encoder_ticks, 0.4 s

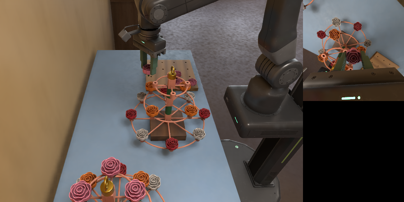R joints -11 28 80 0 72 -27, 548 32 299, 0 0 -100, 62 -79 0, 39. Torso joints 467. Base. Camera 571 662 727, -4 -73 -68, -100 4 2
1917,2363,2960,2046,2869,1745,39,467,0,0,2048

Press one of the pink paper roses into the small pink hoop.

1806,2263,3022,2050,2907,1855,38,466,0,0,2048
